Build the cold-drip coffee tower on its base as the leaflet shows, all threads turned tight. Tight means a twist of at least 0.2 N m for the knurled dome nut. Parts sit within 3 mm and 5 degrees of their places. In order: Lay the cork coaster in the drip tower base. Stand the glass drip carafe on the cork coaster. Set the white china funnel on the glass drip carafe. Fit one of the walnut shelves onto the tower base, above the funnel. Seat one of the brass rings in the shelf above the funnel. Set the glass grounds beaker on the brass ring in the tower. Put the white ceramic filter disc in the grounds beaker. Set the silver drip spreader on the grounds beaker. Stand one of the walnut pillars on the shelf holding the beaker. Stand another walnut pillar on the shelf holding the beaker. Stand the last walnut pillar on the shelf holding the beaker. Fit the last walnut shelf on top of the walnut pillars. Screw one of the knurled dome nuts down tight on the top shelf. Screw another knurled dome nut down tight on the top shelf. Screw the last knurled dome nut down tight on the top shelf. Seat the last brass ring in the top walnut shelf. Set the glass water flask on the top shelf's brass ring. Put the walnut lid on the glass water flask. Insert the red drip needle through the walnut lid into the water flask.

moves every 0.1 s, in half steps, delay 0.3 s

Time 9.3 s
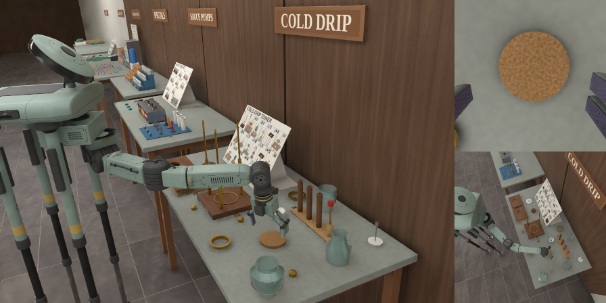C522 R526697542510599514581500441120e431638549

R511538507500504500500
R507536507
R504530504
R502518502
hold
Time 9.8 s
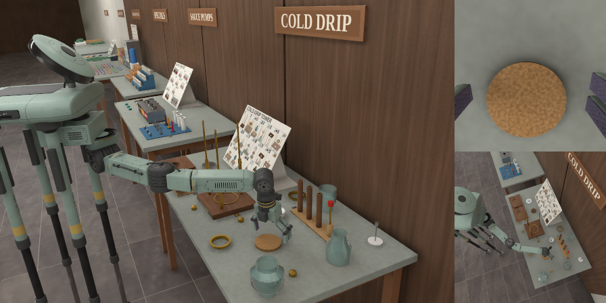C522 R529705544510598514579500439120e434643552

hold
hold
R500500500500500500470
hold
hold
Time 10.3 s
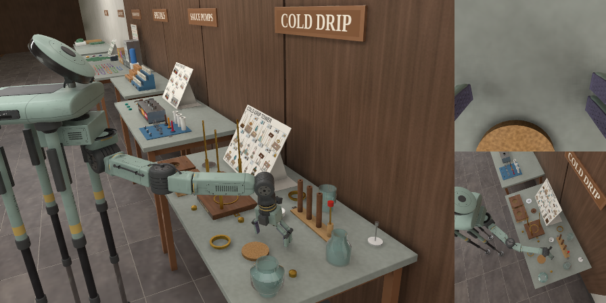C522 R529708544511599514579500439120e434644553

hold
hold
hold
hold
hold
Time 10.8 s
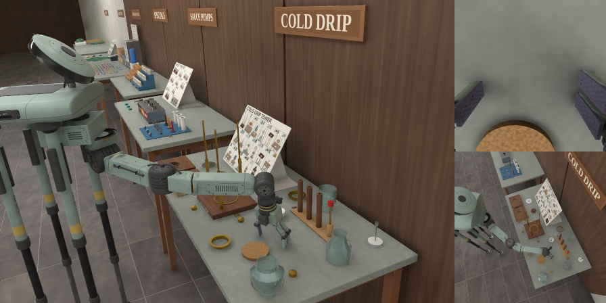C522 R529708544511599514579500439092e434644553

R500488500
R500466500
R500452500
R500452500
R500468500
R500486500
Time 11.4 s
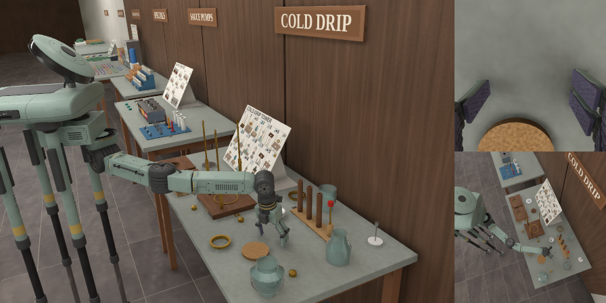C522 R529703544511598514579500439090e434641552

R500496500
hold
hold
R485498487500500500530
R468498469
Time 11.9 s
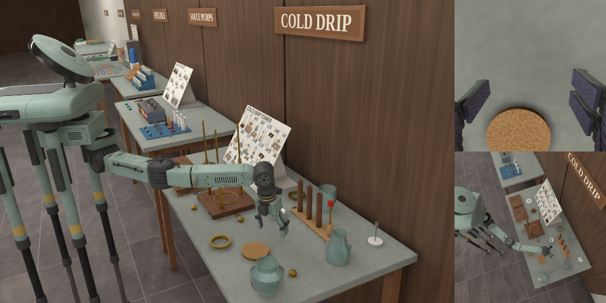C522 R529698544511599514579500439090e434639553

R452496452
R442498447
R438500445
R444502449
R457504460
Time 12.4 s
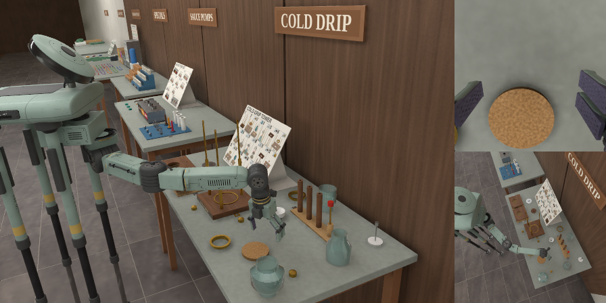C522 R520697536511599513579499439111e425638543

R472504474
R485502487
R494500496
hold
hold
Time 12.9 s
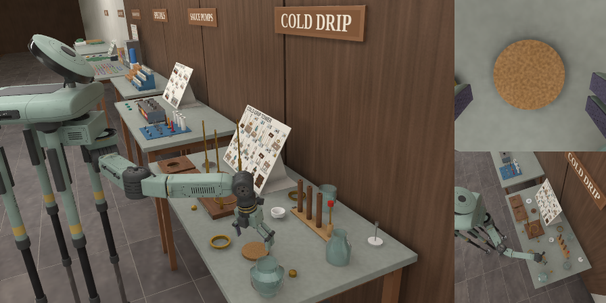C522 R510698527511598514579500439120e415638536

R502514502
R504528504
R504538506
R504536506
R504532506
R504526504
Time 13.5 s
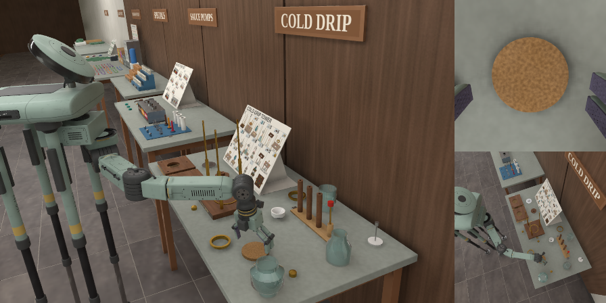C522 R511702527510599514579500439120e416640536

R502514500
hold
R500500500
R500500500500500500470
hold
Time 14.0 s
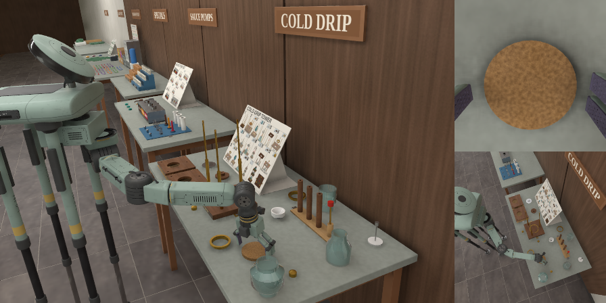C522 R511708528511599514579500439120e416643536

hold
hold
hold
hold
hold
hold
